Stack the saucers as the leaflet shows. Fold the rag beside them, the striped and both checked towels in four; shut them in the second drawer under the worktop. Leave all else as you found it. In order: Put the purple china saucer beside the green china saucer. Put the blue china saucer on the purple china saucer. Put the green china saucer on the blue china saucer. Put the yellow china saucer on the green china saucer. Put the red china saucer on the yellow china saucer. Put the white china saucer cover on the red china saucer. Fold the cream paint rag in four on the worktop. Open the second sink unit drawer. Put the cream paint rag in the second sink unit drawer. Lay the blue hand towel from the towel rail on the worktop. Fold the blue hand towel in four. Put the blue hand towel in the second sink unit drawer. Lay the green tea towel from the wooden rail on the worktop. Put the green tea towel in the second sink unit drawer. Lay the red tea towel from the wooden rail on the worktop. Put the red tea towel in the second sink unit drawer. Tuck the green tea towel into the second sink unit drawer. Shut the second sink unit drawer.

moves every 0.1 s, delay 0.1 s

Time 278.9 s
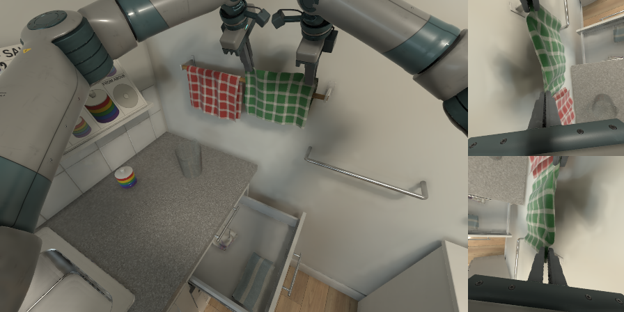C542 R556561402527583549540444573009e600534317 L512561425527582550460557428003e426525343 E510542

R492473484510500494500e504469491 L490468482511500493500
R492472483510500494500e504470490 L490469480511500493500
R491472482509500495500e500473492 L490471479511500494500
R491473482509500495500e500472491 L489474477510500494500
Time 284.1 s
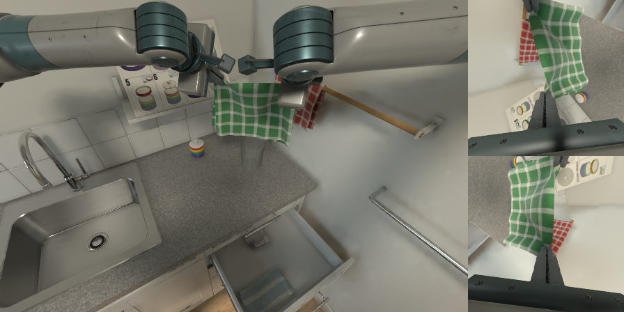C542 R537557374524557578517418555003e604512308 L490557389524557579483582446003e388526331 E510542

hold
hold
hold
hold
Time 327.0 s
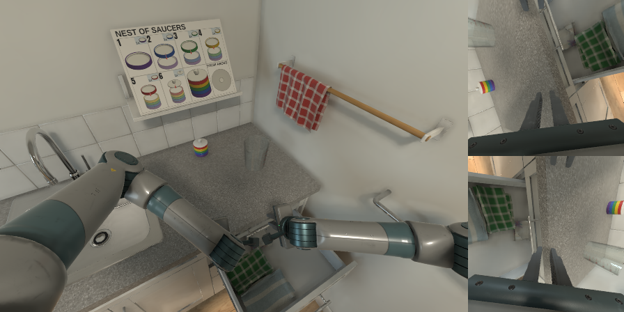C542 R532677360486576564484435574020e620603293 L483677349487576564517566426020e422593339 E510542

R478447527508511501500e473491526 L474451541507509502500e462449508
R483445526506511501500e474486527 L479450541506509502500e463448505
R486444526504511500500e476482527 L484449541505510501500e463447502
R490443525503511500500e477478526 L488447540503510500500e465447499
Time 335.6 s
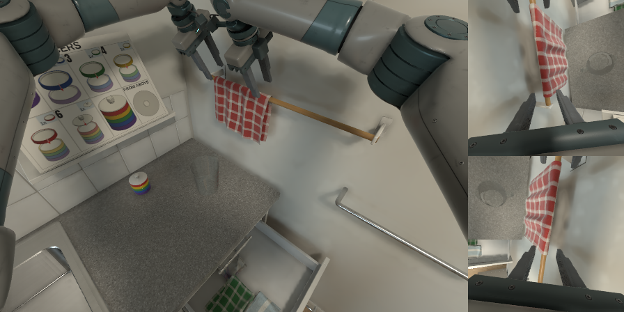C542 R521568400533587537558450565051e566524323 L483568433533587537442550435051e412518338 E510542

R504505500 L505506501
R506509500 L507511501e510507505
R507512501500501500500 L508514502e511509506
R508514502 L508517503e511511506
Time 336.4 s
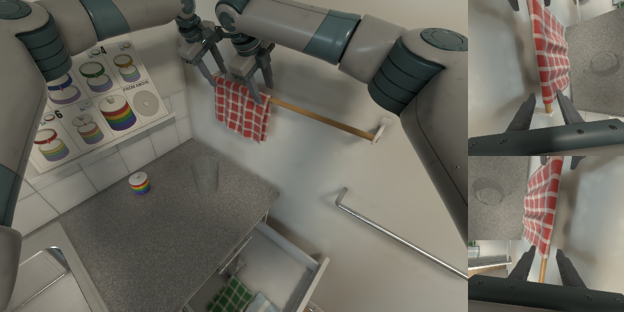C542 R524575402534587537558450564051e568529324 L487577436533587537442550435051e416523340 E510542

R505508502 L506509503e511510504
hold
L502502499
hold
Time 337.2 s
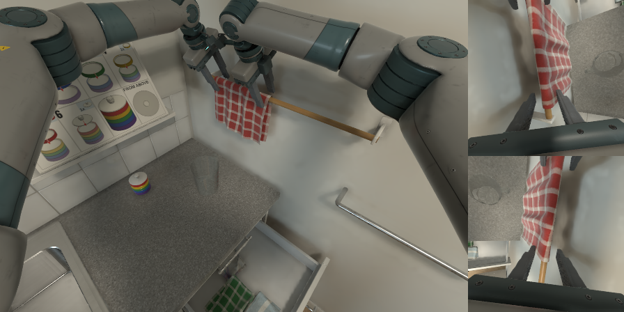C542 R525578403534587537558450564047e568530324 L488581437533587537442550435050e418524341 E510542

R501499498500500500496 L500498498500500500496
L501498498500500500496
R501499498500500500496 L502498498500501500496
L502499497500500500496
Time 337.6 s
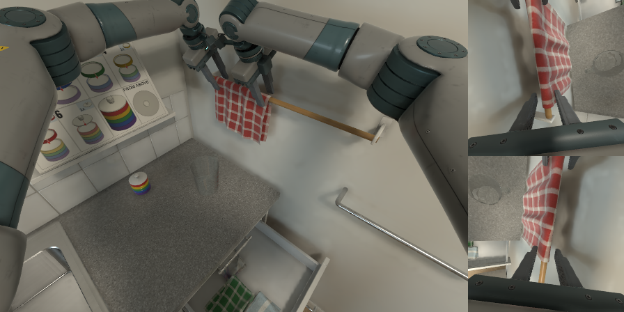C542 R525578403534587537558450564039e568530324 L488580437533587537442550436042e418524341 E510542

R501499498500500500496 L501499498500500500496
L501499498500500500496
R501499498500500500496 L500499498500500500496
L501499497500500500496
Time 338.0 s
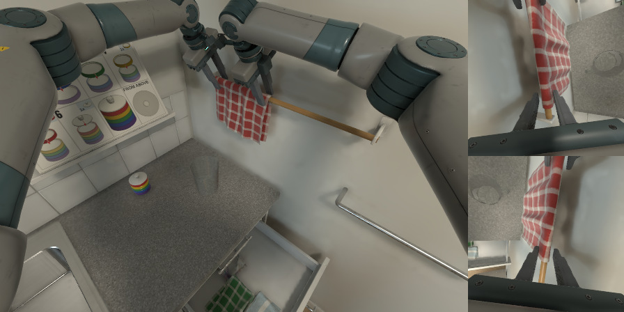C542 R525578403534587537558450564031e568530324 L488581437534587537442550436034e418524341 E510542

R501499498501500500496 L501498497500500500496
L501498498500500500496
R502499498500500500496 L501498498501500500496
R502499498 L501499498501500500496
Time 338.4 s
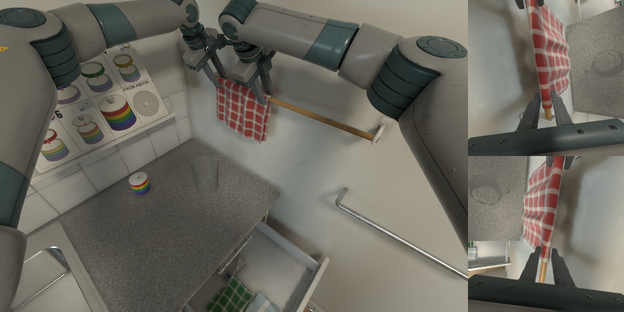C542 R525578403534586537558450564023e568530324 L488580437534587537442550436026e417524341 E510542

R502499498500500500496 L501499498500500500496
L501499498500500500496
R502499499501500500496 L502499498500500500496
L502499498500500500496
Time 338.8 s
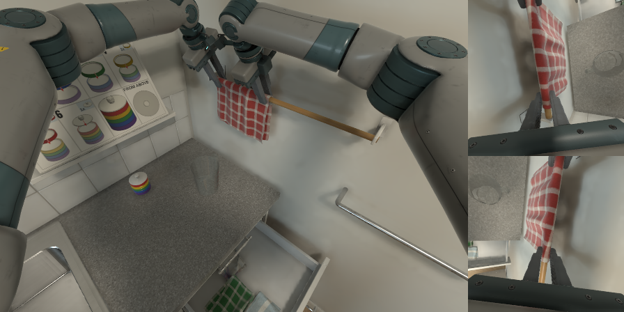C542 R525578403534586537558450564019e568531324 L488580437534586537442550436019e417525341 E510542

R502499499500500500496
L501499498500500500496
hold
hold
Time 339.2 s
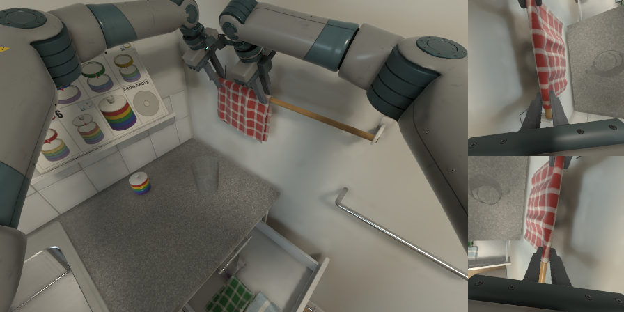C542 R525578403534587537558450565019e568531324 L488580438534586537442550436019e418525341 E510542

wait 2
R501498498 L501498497
R501497497 L501497497500500501500
R500496497501500501500 L500496496
R500494496 L500495495
R500493495 L499493494
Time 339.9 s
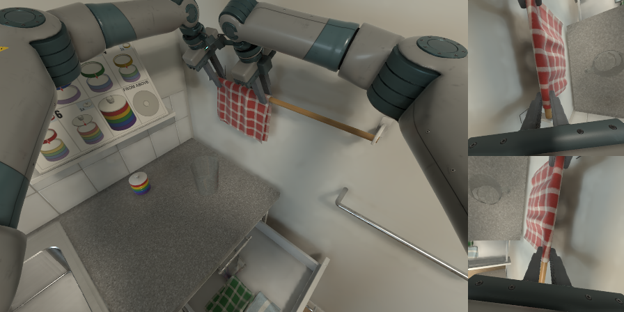C542 R525578403533587537558450564019e569530324 L488580437533587537442550435018e417524340 E510542

R499491495 L499492494
R499491494 L499491493
R499490494 L498491493
R499491494 L498491493
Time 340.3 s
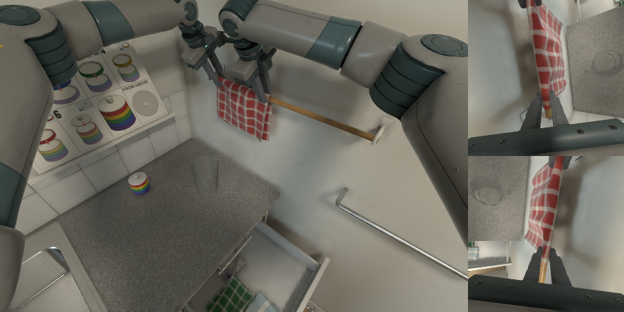C542 R524577402533587537558451565019e569529323 L488579436533587537442550435018e416523339 E510542

R499492495501500499506 L498491494
R499495496500499499506 L498492495
R499496496500499500506 L498492495
R499495496500500500506 L498492495
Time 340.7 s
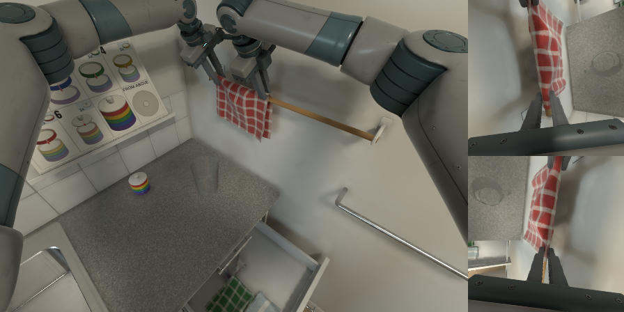C542 R524574401533586538558450564011e568528323 L487577435533587537442550435018e415522339 E510542

R499494495500500500506 L497492495500500500506
R499494495500500500506 L498492495500500500506
R499494495500500500506 L498494495500500500506
R499495496500500500506 L500494496500500500506
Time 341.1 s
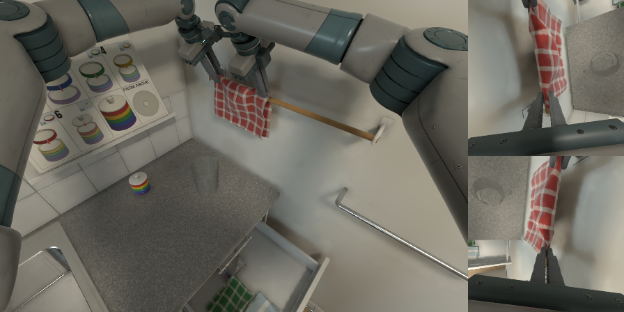C542 R523573401533586538558450564003e568528324 L486575435533587537442550435011e414522339 E510542

R500495497 L500495497500500501506
R500495497500500500506 L500495497500500501506
R500495497 L500495496500500500506
R500495496 L500495496501500500506
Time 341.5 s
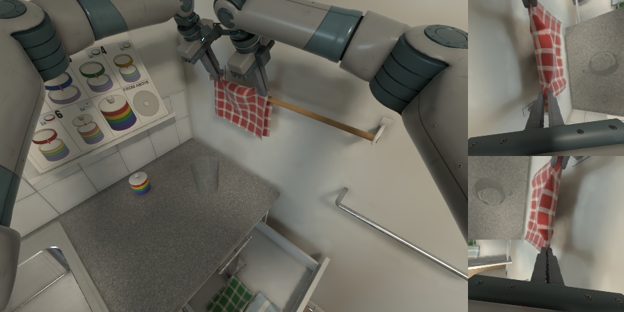C542 R523571400533586538558450565003e567527323 L486574434533587537442549435008e414521339 E510542

L499495496501500500506
R500497497
L501498498500500500497
hold
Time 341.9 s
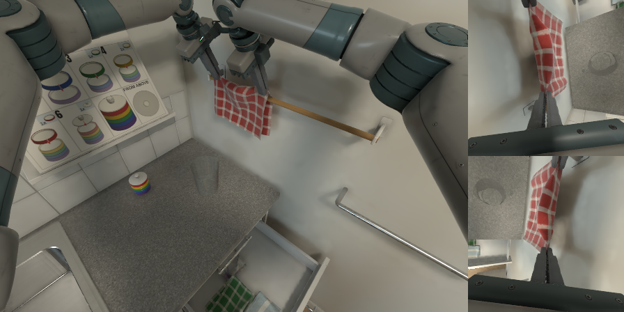C542 R522571400533586538557450565003e567526323 L485573434533587538442550436003e413520339 E510542

L502499498
hold
hold
L501499498500500500506
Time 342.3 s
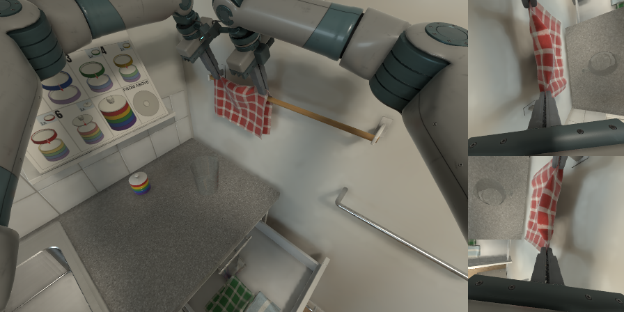C542 R522570400533586538557450565003e567526323 L485573434533587537442550436003e413520339 E510542

hold
hold
hold
hold
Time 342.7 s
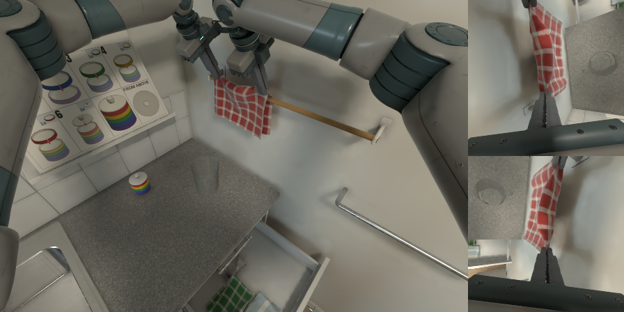C542 R522570400533586538557450565003e567526323 L485573434533587537442550436003e413521339 E510542

hold
hold
hold
hold
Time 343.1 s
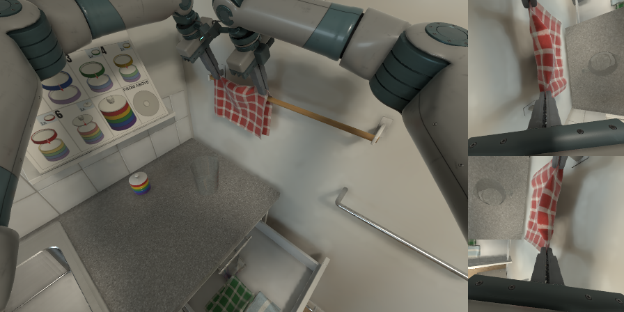C542 R522570400533586538557450565003e567526323 L485573434533587537442550436003e413521339 E510542

hold
hold
R500494496501500500490e497495499 L499492496501500499490e501496499
R498489494502500499500 L497485494
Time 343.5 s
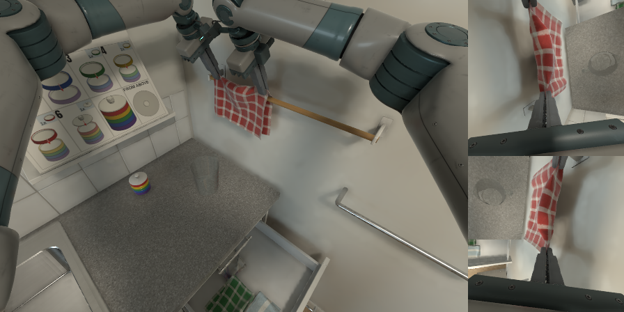C542 R522570400533586538558450564003e567526323 L485573434533587537442550436003e413520338 E510542

R496482492 L493475491502500498500
R494478490503500498500 L491469487503500497500
R493475489504500497500e490481495 L489466485505499495500
R493474488505500495500e489477493 L488466484507499493500
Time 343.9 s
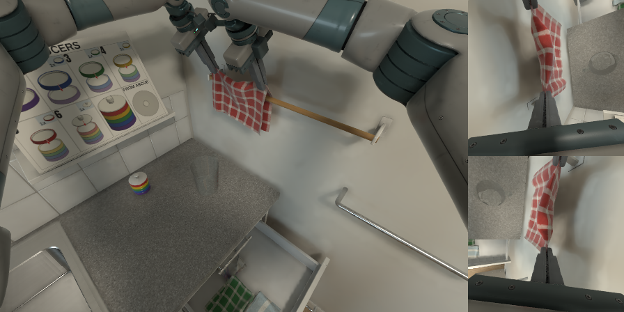C542 R520564397535584540556446563003e566521322 L482564431536584540444554437003e407516335 E510542

R492474488506499494500e490474491 L488467484508498492500
R492475488507499494500e490475491 L487467483509498492500
R492475488507499494500e489472489 L488467482509498492500
R493475488507499494500e489475489 L488469481510499492500
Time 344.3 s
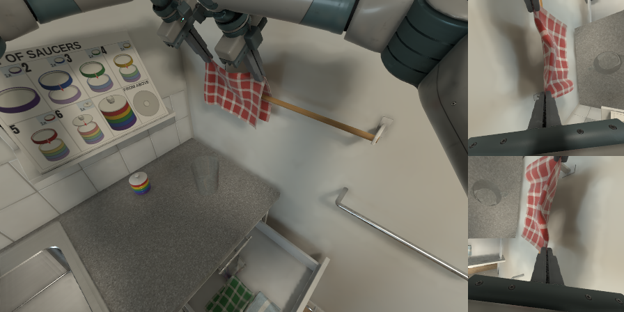C542 R517556394540578547552438559003e564512319 L478554426542576549451565442003e395513328 E510542

R493475488507498494500e488478490 L486472480509498492500
R492477487507498494500e488479490 L484478477508497493500
R491479486508498494500e488476488 L482483474507495494500
R489481484508497494500e489478488 L482489472507494495500
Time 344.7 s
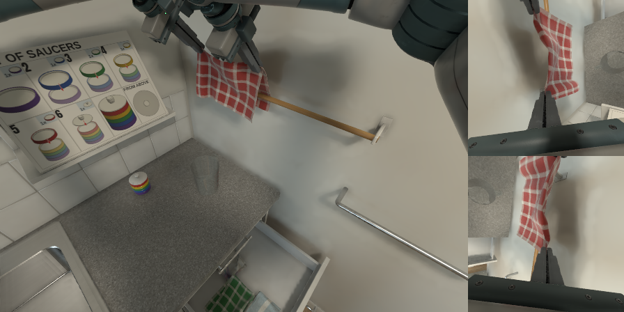C542 R514549391545571554546430555003e561503315 L473546420546567558458574447003e382512320 E510542

R489485482507495494500e493483490 L481492470506493495500
R488489480506494495500 L481495469506493495500
R488492480506493495500 L481496469505493496500
R487495480506492496500 L481500470505492497500e474506477
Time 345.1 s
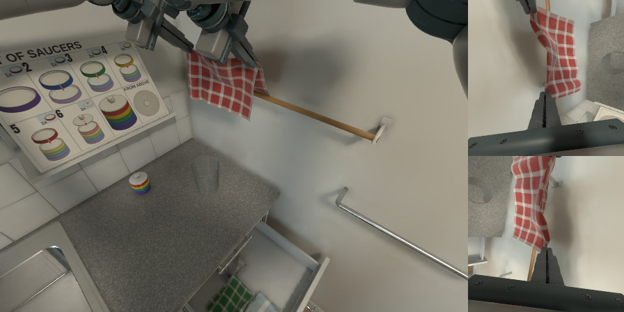C542 R510544385545564562538423551003e559497312 L466544411544560567467580450003e371514311 E510542

R487499481506491496500 L481505471503491498500e478504479
R486504483505490497500 L481510472502489499500
R487509485503488498500 L481514472500488500500
R487514487501486499500 L482517472500488500500
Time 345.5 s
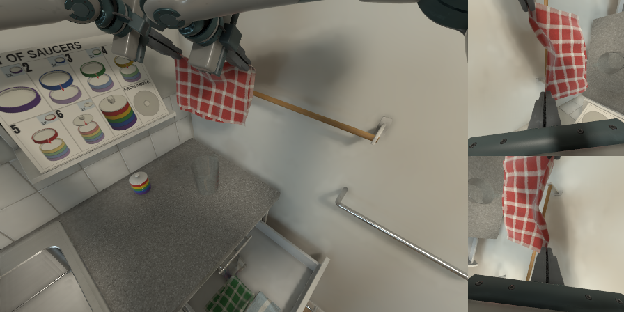C542 R505546380540558571529419550003e561496311 L459547402537557573474582449003e364515304 E510542

R487518489500485500500 L482518472500488500500
R487521490500485500500 L482518473500488500500
R488521491500486500500 L483516475499488500500
R489519492500487500500 L484514477499489500500
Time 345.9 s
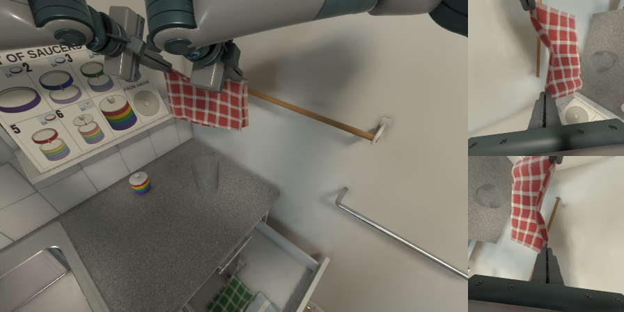C542 R501552377528558577520418554003e565498312 L453553393527557578482582446003e360519301 E510542

R491515493500490500500 L487512481500491500500
R494511494500492500500 L491509484500493500500
L495505489
L498502494
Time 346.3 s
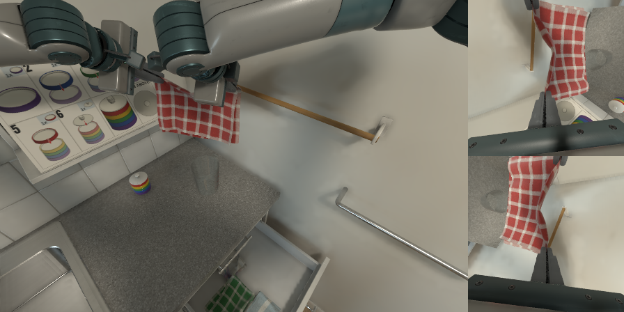C542 R498557376520558579514418556003e568500313 L449557388520557580487582444003e358520299 E510542

hold
hold
hold
hold
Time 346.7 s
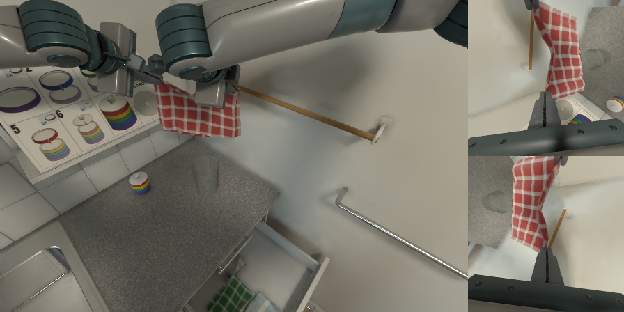C542 R498557376519558579514418556003e568500313 L448557388520557579487582444003e358520299 E510542

R501499498
B498498504
B490492515
B478483531
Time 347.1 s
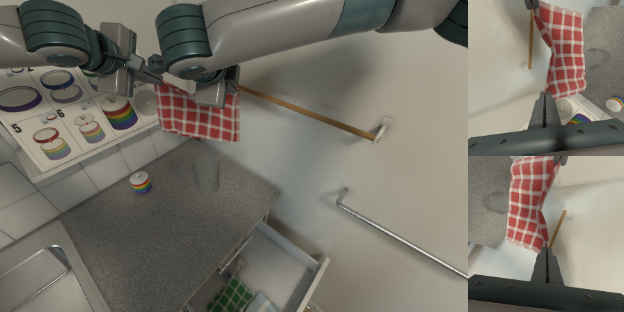C542 R498557375519558579514419556003e568500311 L449558387520558579487582444003e358520297 E510542

B467473547
B460466558
B456463563
B457464562
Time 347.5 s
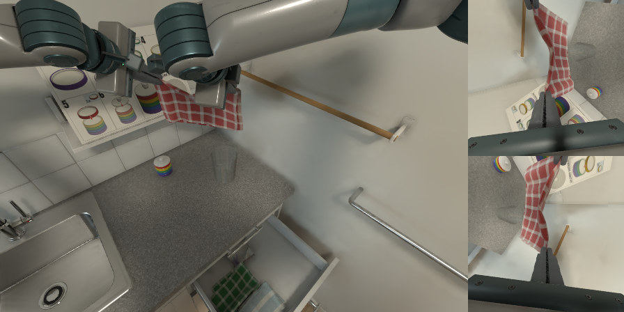C542 R498556374520557580514418556003e569499313 L449556386520557580487582445003e359520299 E510542

B462468556
B471475545
B481485530
hold
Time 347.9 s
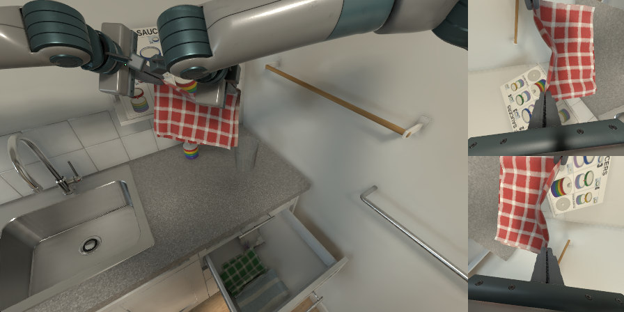C542 R498557377520557579514418556003e567501316 L448556389520557580487582445003e357521302 E510542

R498501503500499500500
L499500501
hold
hold
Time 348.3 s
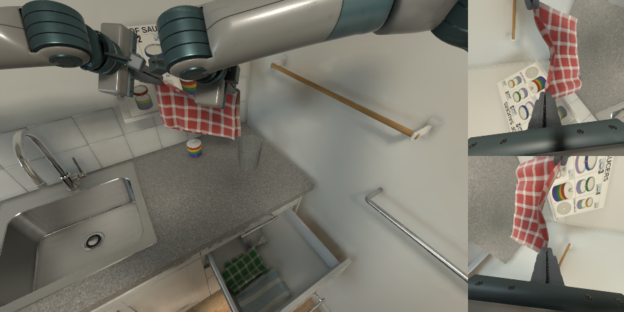C542 R498558376519558579514418556003e568500312 L449558388520558579487582444003e359520298 E510542

hold
hold
hold
hold
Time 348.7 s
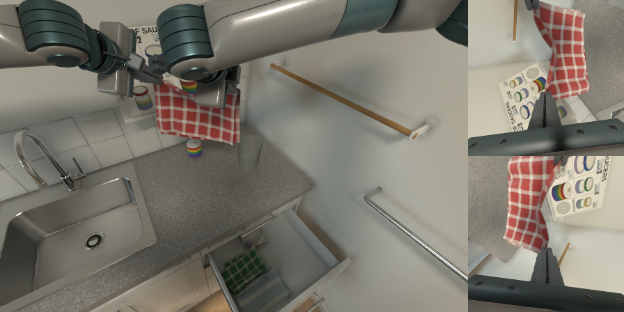C542 R498557376519557580514418556003e568500314 L449556388520557580487582444003e358520300 E510542

hold
hold
hold
hold
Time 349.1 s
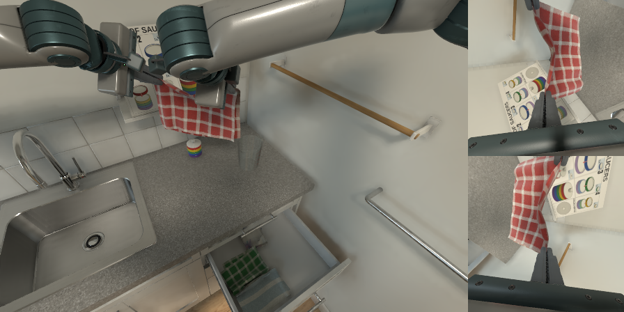C542 R498557376519558580514418556003e568500313 L449557388520557579487582444003e358520299 E510542

hold
hold
hold
hold
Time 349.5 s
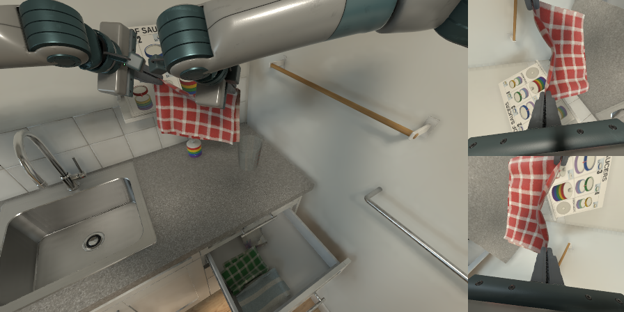C542 R498557376519558580514418556003e568500313 L449557388520557579487582444003e358520299 E510542

hold
R501499498 L501499498
hold
hold
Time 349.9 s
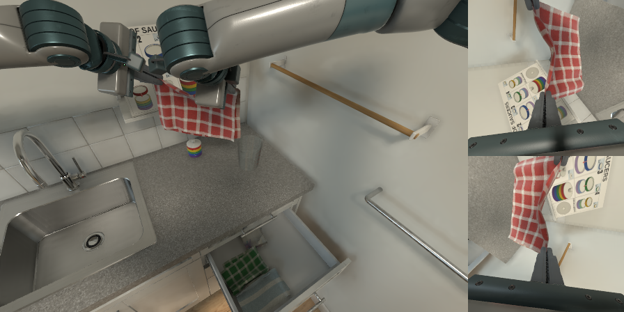C542 R498557376519558580514418556003e568500313 L449557388520557579487582444003e358520299 E510542

hold
hold
hold
hold
